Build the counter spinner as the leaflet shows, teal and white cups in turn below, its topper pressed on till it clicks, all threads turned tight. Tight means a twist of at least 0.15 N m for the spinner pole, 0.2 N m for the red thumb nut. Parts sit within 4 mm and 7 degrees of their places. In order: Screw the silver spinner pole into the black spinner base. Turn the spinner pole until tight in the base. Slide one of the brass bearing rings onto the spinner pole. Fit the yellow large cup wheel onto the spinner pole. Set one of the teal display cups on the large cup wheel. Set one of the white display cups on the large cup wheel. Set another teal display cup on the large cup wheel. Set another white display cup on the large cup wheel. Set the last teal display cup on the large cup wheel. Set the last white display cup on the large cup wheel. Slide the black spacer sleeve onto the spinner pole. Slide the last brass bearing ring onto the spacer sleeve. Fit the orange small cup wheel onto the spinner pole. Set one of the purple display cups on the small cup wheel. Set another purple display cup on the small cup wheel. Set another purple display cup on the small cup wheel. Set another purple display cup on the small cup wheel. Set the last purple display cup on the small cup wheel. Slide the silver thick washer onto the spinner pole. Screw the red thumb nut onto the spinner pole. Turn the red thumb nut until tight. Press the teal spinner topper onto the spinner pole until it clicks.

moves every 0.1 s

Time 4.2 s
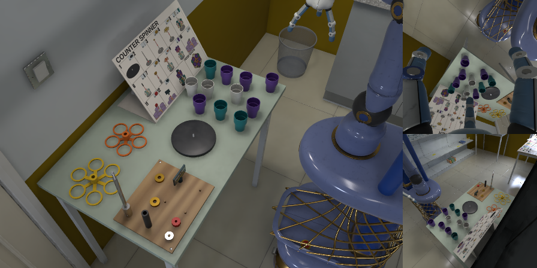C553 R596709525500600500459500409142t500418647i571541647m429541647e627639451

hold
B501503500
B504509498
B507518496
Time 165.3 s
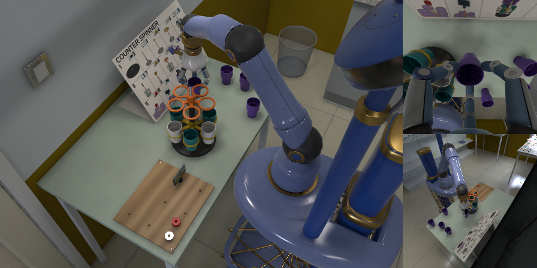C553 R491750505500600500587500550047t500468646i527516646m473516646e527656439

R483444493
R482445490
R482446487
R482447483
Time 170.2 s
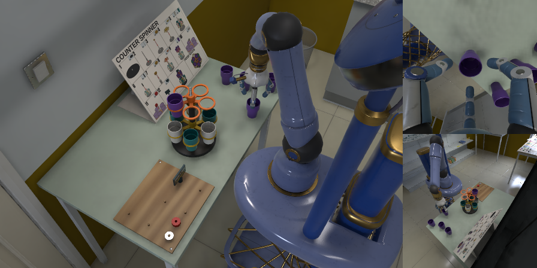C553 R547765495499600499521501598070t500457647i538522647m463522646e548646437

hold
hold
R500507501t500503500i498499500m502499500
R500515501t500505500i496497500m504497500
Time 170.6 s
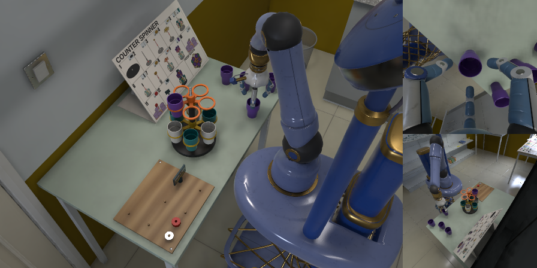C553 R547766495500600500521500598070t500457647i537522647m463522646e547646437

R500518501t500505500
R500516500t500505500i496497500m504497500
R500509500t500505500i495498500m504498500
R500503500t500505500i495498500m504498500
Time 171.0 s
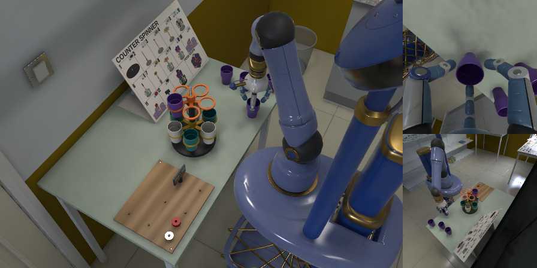C553 R547772495500600499521501598058t500464647i533518647m468518647e545648442

R500500500t500505500i495498500m504498500
Rt500505500i496497500m504498500
Rt500505500i496497500m504498500
Rt500501500i499499500m501500500
Rt500504498i495497498m505497498
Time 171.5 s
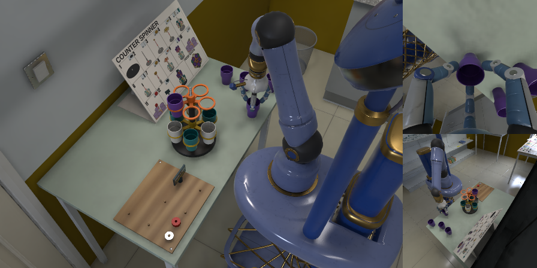C553 R547772495500600500521500598050t500468647i529517647m471517647e545648442

R500498500t500507497i490494496m509494496
R500489499t500509497i488493496m512493496
R499478498500499500500
R494466494500496500500m511494497
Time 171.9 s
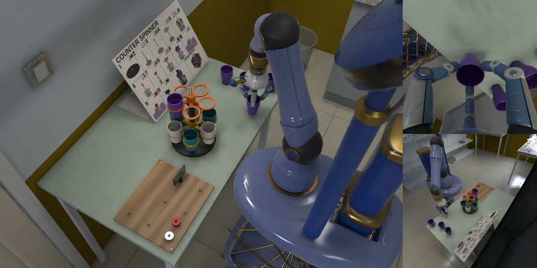C553 R547766495499600500520500598047t500469646i527516646m472516646e547647438

R489457489500493499500
R483453483500491499500
R479453478500489500500
R476454476499487500500
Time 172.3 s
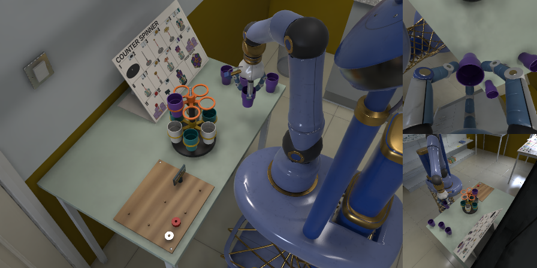C553 R539747487500600501505499600047t500469646i527516646m472516646e559640424

R476454476499486500500
R475454476499486500500
R475454475499487500500
R473455475499487500500
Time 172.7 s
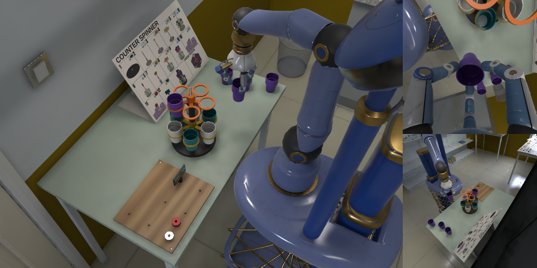C553 R529728477500600501486499599047t500469646i527516646m472516646e574639415

R471458474499486500500
R466463473499485500500
R461471472499485500500
R455482471499484500500
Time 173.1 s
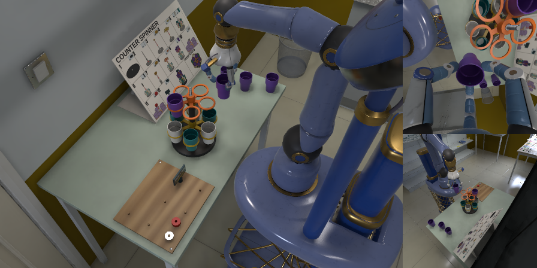C553 R515714466500600500466500594047t500469646i527516646m472516646e576639414

R451493471499485500500
R451501473499486500500
R454506476499487500500
R464507482500490501500
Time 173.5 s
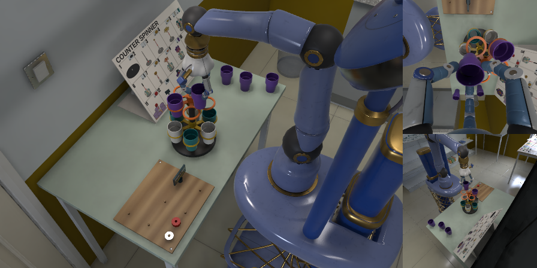C553 R495714456501600500448501585047t500469646i527516646m472516646e566639415

R475506487500493501500
R487504493
hold
hold
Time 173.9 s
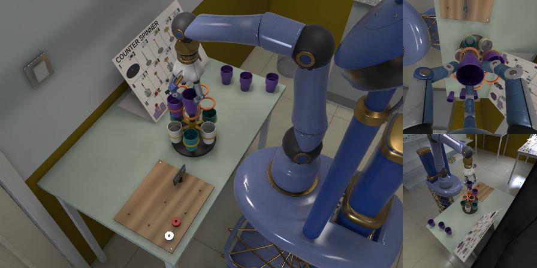C553 R490716453500600500444500583047t500469646i527516646m472516646e561639415

hold
hold
R499510500
R499520499
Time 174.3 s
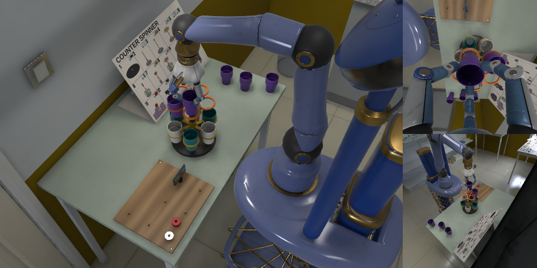C553 R490718453500600500444500583047t500469646i527516646m472516646e561639416

R499526499
R500526499
R500522500
R500515500
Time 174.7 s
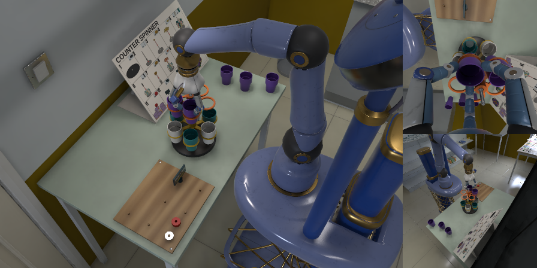C553 R490728453500600500445500583047t500469646i527516646m472516646e558640416

R500508500
hold
hold
hold
R500499500t500506498i492496497m508496497
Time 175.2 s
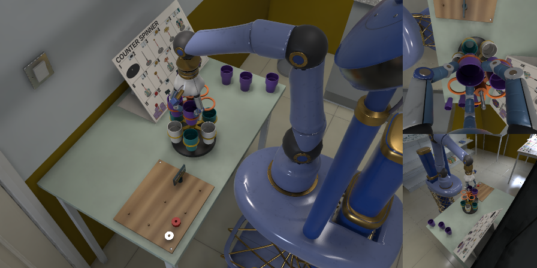C553 R490730453500600500444500583047t500469646i527516646m472516646e557640416

R500497500t500502499i497499499m503499499
R500490500t500499500i501500500m499500500
R501482502t500499500i501500500m499501500
R504480509500503500500t500498500i502501500m499501500
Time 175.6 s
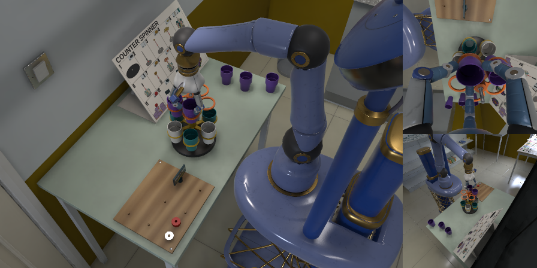C553 R490726453500600500444500583050t500468646i529516646m470517646e559639416

R507484520500507500500t500498500i502501500m498501500
R509491535500507500500t500494500i505503500m495503500
R510498548t500490500i508505500m492504500
R513506554500499499500i507504500m494504500
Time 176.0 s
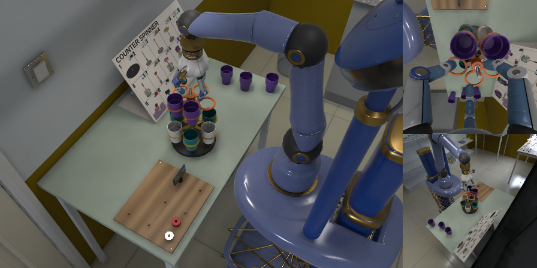C553 R494721466500600500451500587061t500462646i533519647m466519646e556640418

R515512554500497500500e476507513
R518518553501495500500
R519521551501495500500
R521525549501495500500
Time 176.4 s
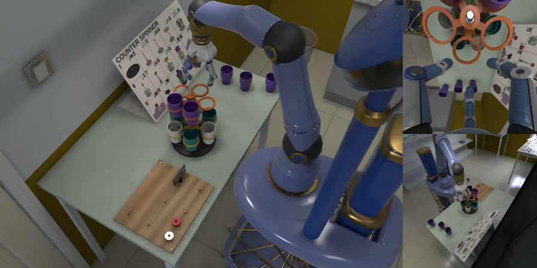C553 R501728488500600499446501584070t500457646i537521646m463522646e546643425

R520527548501496500500
R520529547501496500500
R519531547501496500500
R520532545501497500500
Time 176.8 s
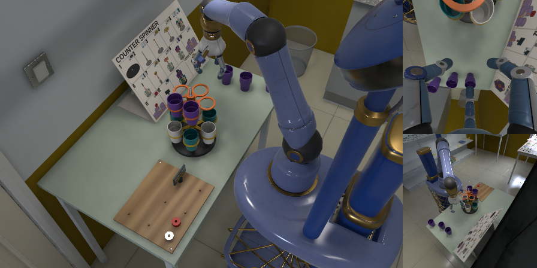C553 R509740508500600499441501581070t500457646i537522646m463522646e538650438

R519532545501497500500
R519533544501497500500
R519534544501497500500
R518533543502497501500
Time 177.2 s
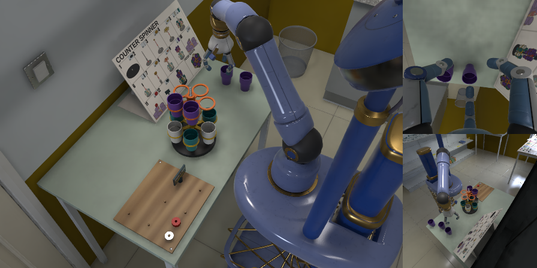C553 R518754527501600498438502578070t500457646i537522646m463522646e534660454

R516530540502497501500
R513525532
R509518522501499500500
R505509511
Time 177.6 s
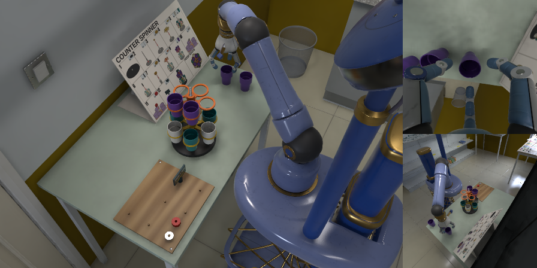C553 R524764540500600499435501576070t500457646i537522646m463522646e534670466

hold
R499500500
R499500500
R499501500t500502500i498499500m502499500
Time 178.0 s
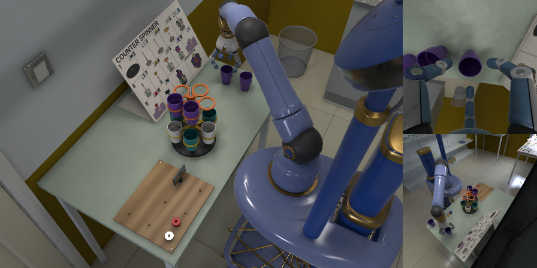C553 R524765541500600500435500576070t500457646i537522646m463522646e535671467

R499507501t500505500i496498500m504498500
R499514501
R500518501t500505500i496498500m504498500
R500516500t500504500i496497500m504497500
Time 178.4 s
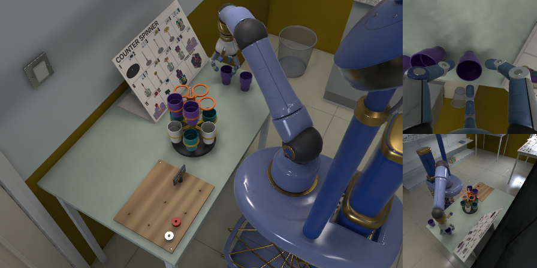C553 R524770542500600500435500576062t500462646i534520647m466520646e534673469

R500510500t500504500i496497500m504497500
Rt500504500i496497500m504497500
Rt500504500i496498500m504498500
Rt500504500i496498500m504498500
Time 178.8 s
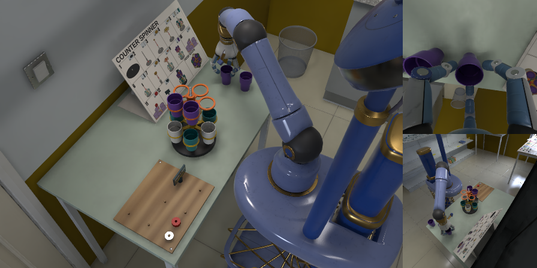C553 R524772542500600500435500576051t500467646i529517647m471517646e534674469

Rt500504500i496498500m504498500
Rt500501500i499500500m501500500
R500498500t500503499i495497498m505497498
R499490499500499500500t500507498i491495497m509495497
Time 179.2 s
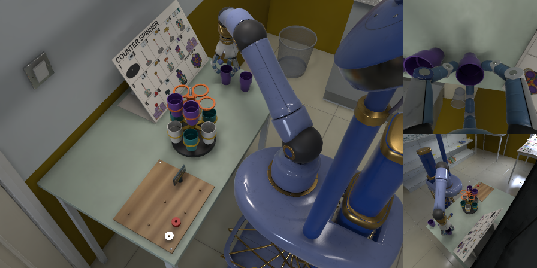C553 R524772542500600500435500576048t500468646i528516647m473516646e534674469

R497479495t500509497i488493496m511493496
R491469486500497500500i489494496
R484464477500495500500
R480461471500494500500
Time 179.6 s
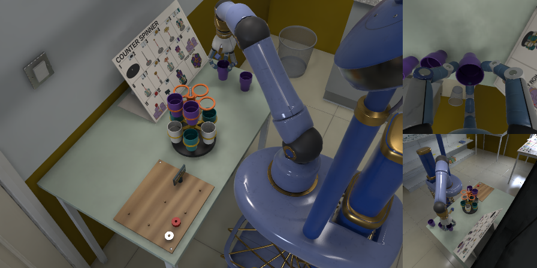C553 R519759535500600501431499573046t500469646i527515646m473516646e534667462

R477460468499493500500
R477460468499493500500
R476460468499493500500
R476459467499493500500e501483471
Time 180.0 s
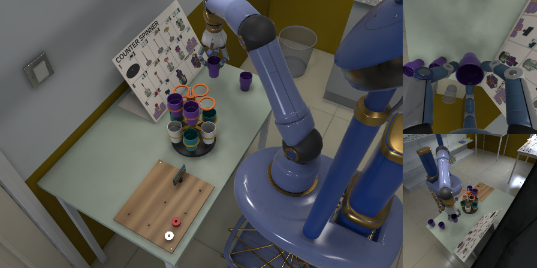C553 R509742522499600501424499565046t500469646i527515646m473516646e536656450

R476460467499493499500e502485473
R476460467499493499500e505486476
R476460468499493500500e506487478
R475462466499493500500e506489479
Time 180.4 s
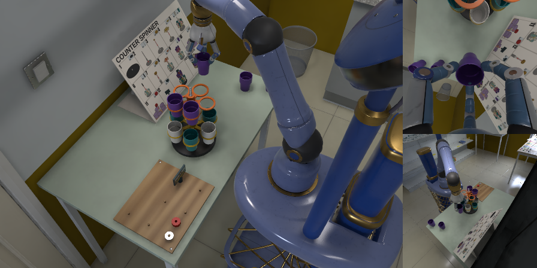C553 R499725508500600500418500557046t500469646i527515646m473516646e537650439

R474464464499493500500e506491480
R474470460499493500500
R474477457499493500500
R474488455500492500500
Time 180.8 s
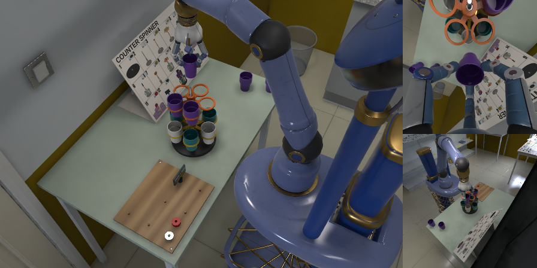C553 R488714491500600500413500549046t500469646i527515646m473516646e540646430

R477499457500493500500
R483504464499495500500
R488505475499497500500
R494503487499498500500
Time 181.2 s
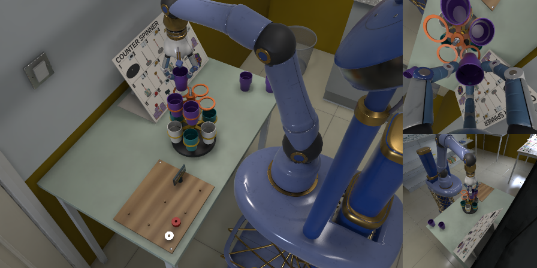C553 R481716478500600500409500542046t500469646i527515646m473516646e542644425

hold
R500500500
hold
R500502501
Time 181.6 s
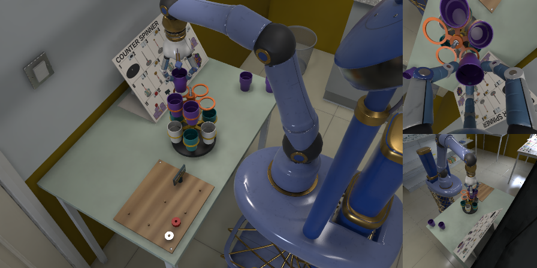C553 R481716478500600500409500542046t500469646i527515646m473516646e542644424

R501510500
R501519500
R501525500
R500526500
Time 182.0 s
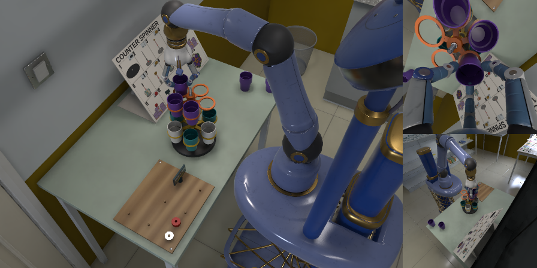C553 R482724478500600499409500542046t500469646i527515646m473516646e541645425

R500522500
R500515500
R500508500
hold
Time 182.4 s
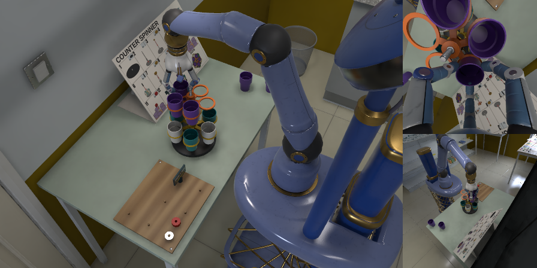C553 R482730478500600499409500542046t500469646i527515646m473516646e540645425

hold
R500500500t500506499i493495498m508495498
R500499500t500502499i497498499m503498499
Rt500499500i501500500m499500500
R500498500t500499500i501501500m499501500
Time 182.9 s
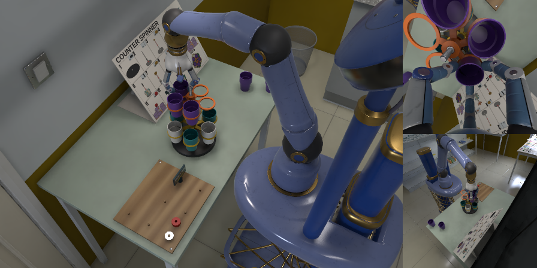C553 R481729478500600499409500542049t500468646i528516646m472516646e540645425

R500490500t500498500i501501500m498501500
R502482501t500498500i502501500m498501500
R509480508500499500500t500494500i505503500m495503500
R517482516500498500500t500491500i508505500m492505500
